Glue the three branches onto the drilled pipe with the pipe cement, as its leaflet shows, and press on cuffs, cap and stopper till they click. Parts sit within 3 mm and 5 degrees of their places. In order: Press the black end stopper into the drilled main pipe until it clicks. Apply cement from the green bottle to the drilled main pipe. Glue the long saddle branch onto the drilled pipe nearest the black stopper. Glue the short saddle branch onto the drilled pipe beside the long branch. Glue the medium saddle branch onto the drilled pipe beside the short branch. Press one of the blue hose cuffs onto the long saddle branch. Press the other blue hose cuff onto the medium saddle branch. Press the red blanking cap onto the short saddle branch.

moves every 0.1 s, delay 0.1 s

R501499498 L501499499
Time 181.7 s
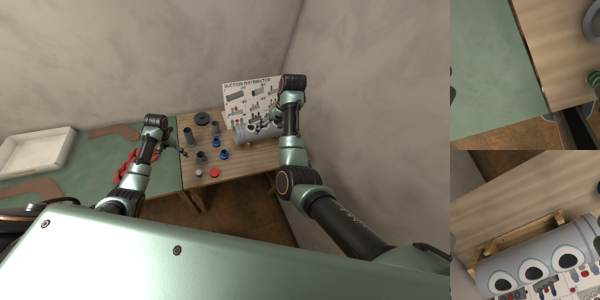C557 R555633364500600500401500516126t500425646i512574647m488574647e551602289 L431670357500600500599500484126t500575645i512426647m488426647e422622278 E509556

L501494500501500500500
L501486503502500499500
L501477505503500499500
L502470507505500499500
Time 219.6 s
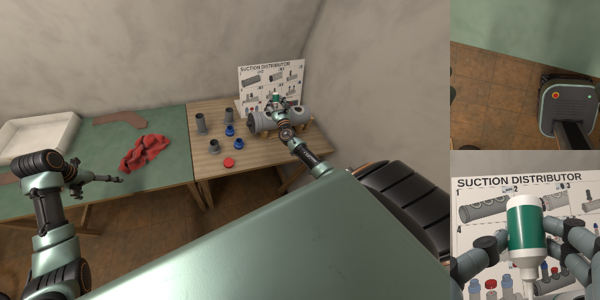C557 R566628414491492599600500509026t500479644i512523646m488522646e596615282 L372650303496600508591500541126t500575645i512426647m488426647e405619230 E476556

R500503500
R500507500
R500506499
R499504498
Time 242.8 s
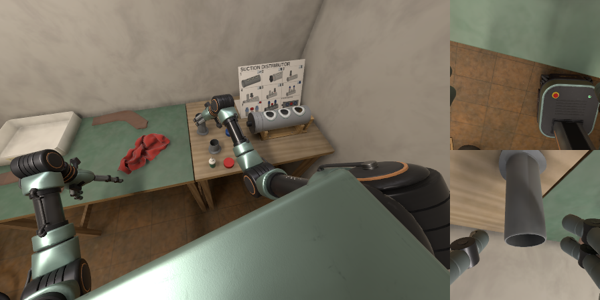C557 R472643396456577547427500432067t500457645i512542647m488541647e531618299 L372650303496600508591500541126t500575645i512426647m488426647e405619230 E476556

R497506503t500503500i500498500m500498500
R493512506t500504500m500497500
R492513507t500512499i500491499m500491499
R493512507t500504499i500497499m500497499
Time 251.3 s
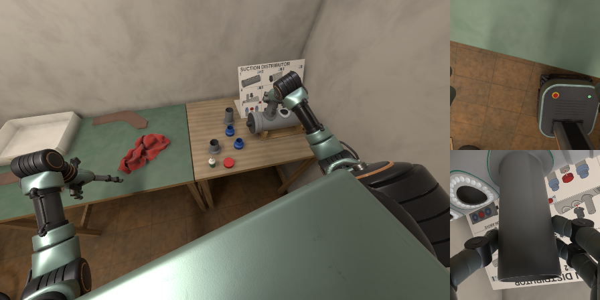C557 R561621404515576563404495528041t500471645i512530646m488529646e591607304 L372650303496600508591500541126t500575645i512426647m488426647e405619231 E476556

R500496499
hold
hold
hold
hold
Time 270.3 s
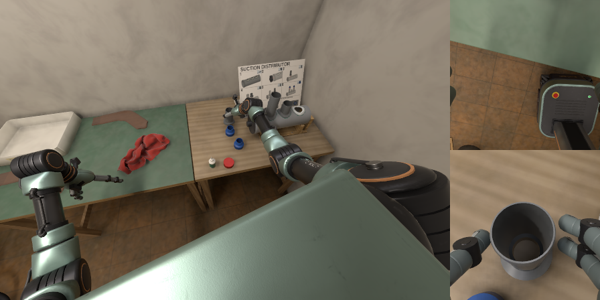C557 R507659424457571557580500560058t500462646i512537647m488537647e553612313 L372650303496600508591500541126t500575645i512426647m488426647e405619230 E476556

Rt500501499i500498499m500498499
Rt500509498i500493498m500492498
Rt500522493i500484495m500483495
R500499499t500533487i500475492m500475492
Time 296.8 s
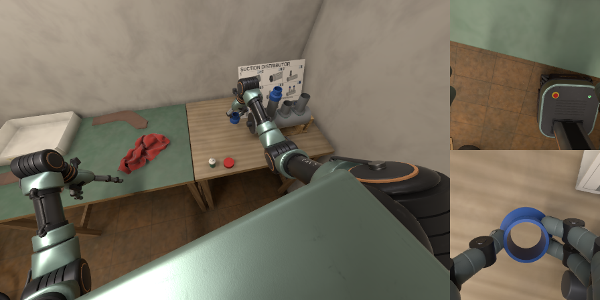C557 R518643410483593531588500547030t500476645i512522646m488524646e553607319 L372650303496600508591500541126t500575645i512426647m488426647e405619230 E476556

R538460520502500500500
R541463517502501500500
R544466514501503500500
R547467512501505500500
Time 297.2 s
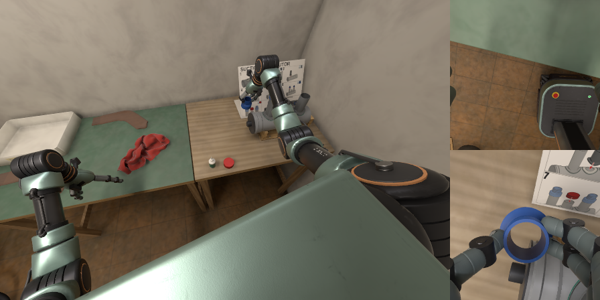C557 R535626419483593534589499545030t500476645i512522646m488524646e563597326 L372650303496600508591500541126t500575645i512426647m488426647e405619230 E476556

R549470508500507500500
R551471505500507500500
R552474501499507500500
R554476498498507500500
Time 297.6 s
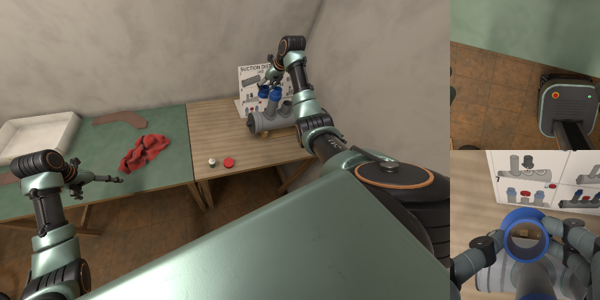C557 R557613423487593535593500537030t500476645i512522646m488524646e575588328 L372650303496600508591500541126t500575645i512426647m488426647e405619230 E476556

R554479495498506500500
R555483491497506500500
R553489488497505499500
R550494486497504498500
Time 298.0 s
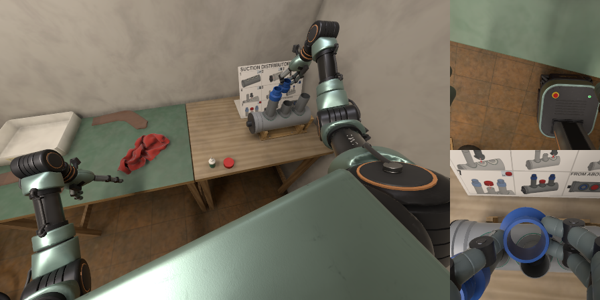C557 R581605420490594533596501527030t500476645i512522646m488524646e587581327 L372650303496600508591500541126t500575645i512426647m488426647e405619230 E476556

R543499486496504498500
R534503488496503498500
R524505491497502498500
R516505493498502498500
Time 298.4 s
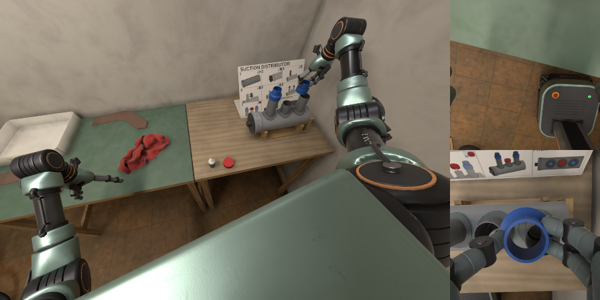C557 R599606416494596528597500523030t500476645i512522646m488524646e594577325 L372650303496600508591500541126t500575645i512426647m488426647e405619230 E476556

R507502495
hold
hold
hold
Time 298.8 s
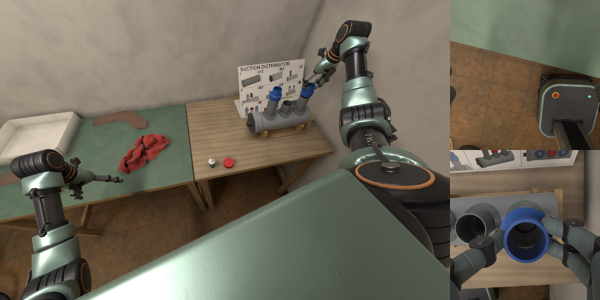C557 R602607414495596527598499521030t500476645i512522646m488524646e595577324 L372650303496600508591500541126t500575645i512426647m488426647e405619230 E476556

hold
hold
R499498498
R498498497
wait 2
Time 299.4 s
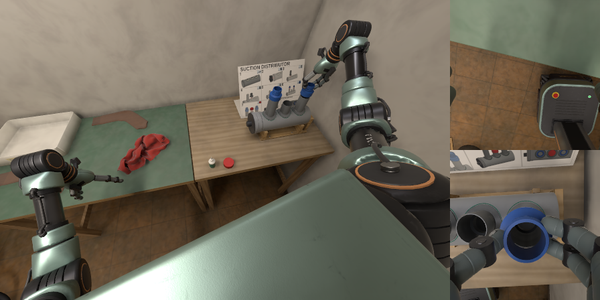C557 R601607414495596527598499521030t500476645i512522646m488524646e595578324 L372650303496600508591500541126t500575645i512426647m488426647e405619230 E476556

hold
R500500498
R500502497501500500500
R500503497
R500503497
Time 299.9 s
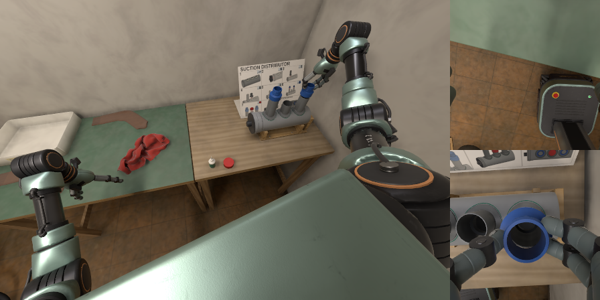C557 R602608414495596527598499521030t500476645i512522646m488524646e596578323 L372650303496600508591500541126t500575645i512426647m488426647e405619230 E476556

R500503497
R500504498
R500503499
R499503498
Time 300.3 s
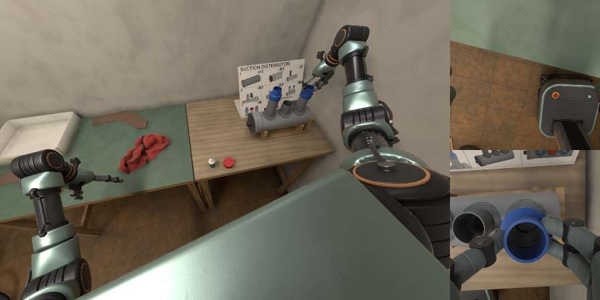C557 R602611414495596527598499521030t500476645i512522646m488524646e596579322 L372650303496600508591500541126t500575645i512426647m488426647e405619230 E476556

R499504498
R500504498
R499504498
R499503498
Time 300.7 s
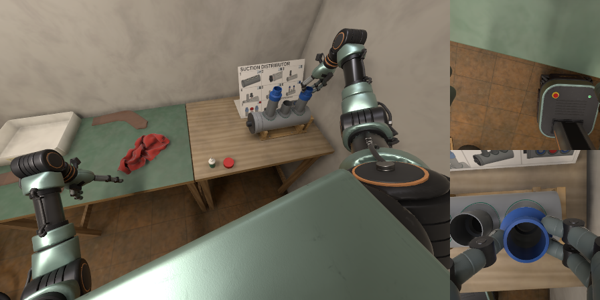C557 R602613414495596527598499521030t500476645i512522646m488524646e597580322 L372650303496600508591500541126t500575645i512426647m488426647e405619230 E476556

R499504498
R500504498
R500504498
R500506498t500529487i500478492m500474490
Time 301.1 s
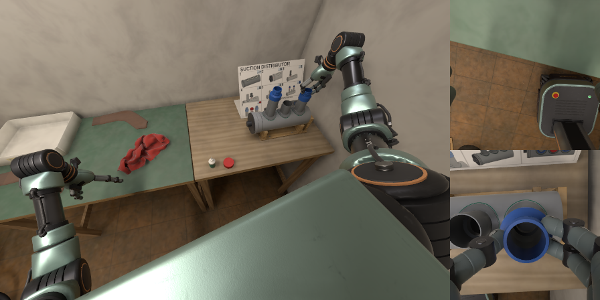C557 R602614414495596528598498521030t500476644i512522646m488524646e597581321 L372650303496600508591500541126t500575645i512426647m488426647e405619230 E476556

R500508499
R500510499
R500512499
R500514499
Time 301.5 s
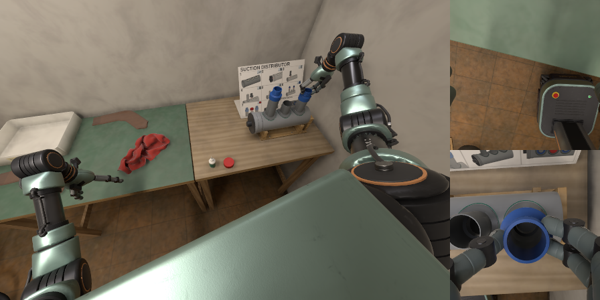C557 R602615415496596529598498521030t500476644i512522646m488524646e597581322 L372650304496600508591500541126t500575645i512426647m488426647e405619231 E476556

R500515499t500529487i500477491m500475491
hold
hold
hold
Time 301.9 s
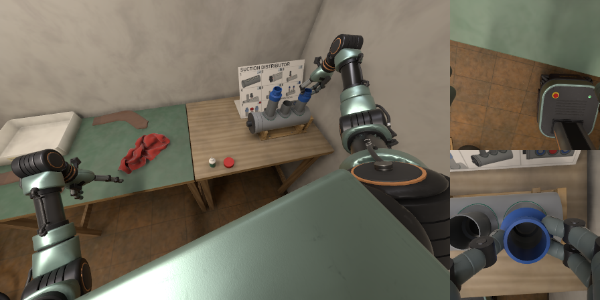C557 R602615415496596529598498521030t500476644i512523646m488524646e597581322 L372650304496600508591500541126t500575645i512426647m488426647e405619232 E476556

R500506499t500515495i500488497m500487497
R500500498t500499500i500499500m500499500
R500500498t500498500i500501500m500501500
R500500498t500498500i500502500m500502500
Rt500498500i500504500m500503500
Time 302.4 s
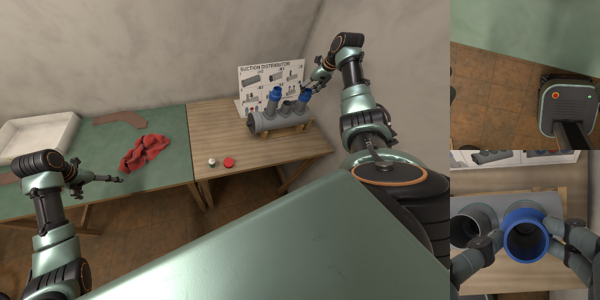C557 R602615414495596528598498521034t500474644i512524646m488526646e597581321 L372650303496600508591500541126t500575645i512426647m488426647e405619230 E476556

R500498497t500492500i500510500m500508500
R500489495501500500500t500482501i500518500m500516500
R499479493502500500500t500483501i500517500m500516500
R494473487501499498500
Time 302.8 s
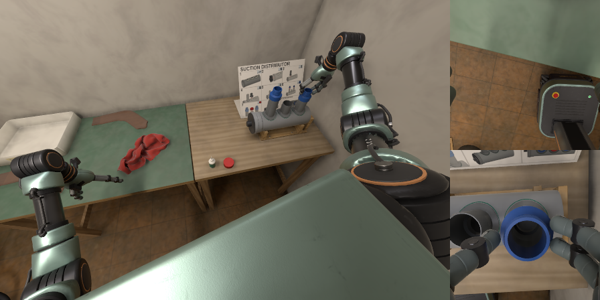C557 R602612413495596528598498521059t500461645i512537646m488537647e599580320 L372650303496600508591500541126t500575645i512426647m488426647e405619230 E476556

R486474481499496497500
R471489477496493495500t500498500
R458508474494491493500
R455519474495490493500
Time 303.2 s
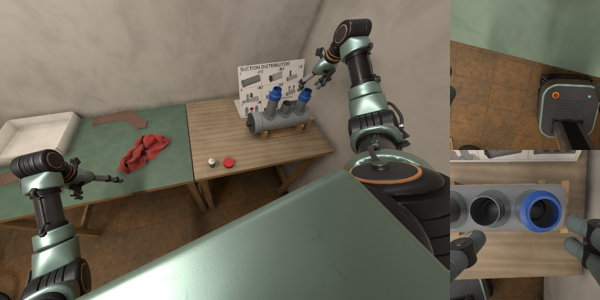C557 R592606405500597525595493529074t500454645i512545646m488545646e600583318 L372649303496600508591500541126t500575645i512426647m488426647e404619231 E476556

R457524474496490495500
R459528473496490497500
R459530473497490498500
R459531473498490499500
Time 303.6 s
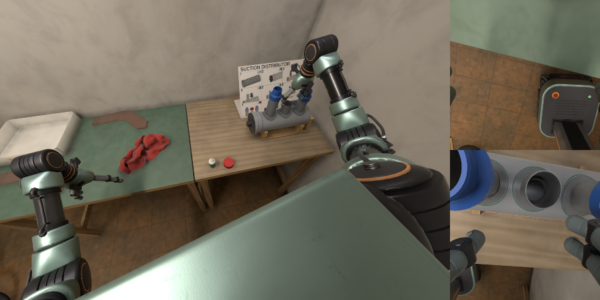C557 R574617393504598520589488544074t500454645i512545646m488545646e596594313 L372650303496600508591500541126t500575645i512426647m488426647e405619230 E476556

R460531473499490500500
R459531472499490501500
R459530472499489502500
R459529472499489502500
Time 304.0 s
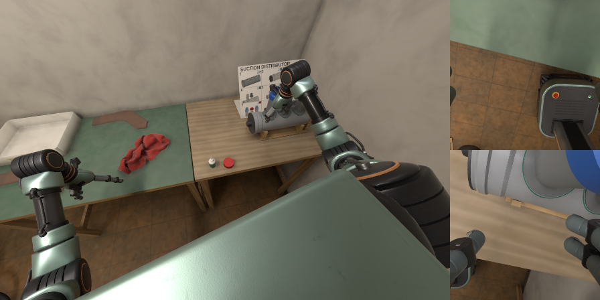C557 R555631382501598519581488557074t500454645i512545646m488545646e589607306 L372650303496600508591500541126t500575645i512426647m488426647e405619230 E476556

R459528471499489502500
R458527469499488502500
R459526469499489503500
R459525468499490504500
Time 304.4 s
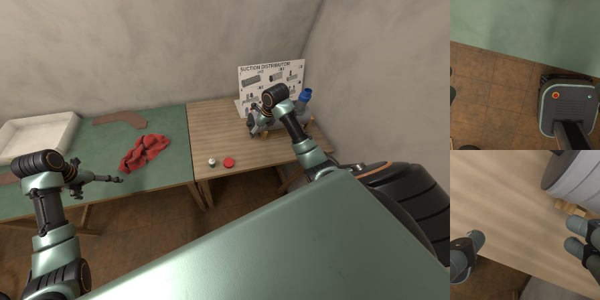C557 R537644369495598517570491571074t500454645i512545646m488545646e576620295 L372650303496600508591500541126t500575645i512426647m488426647e405619230 E476556

R459525467499490504500
R462522469499491503500
R463521469498493504500
R469517474498495504500
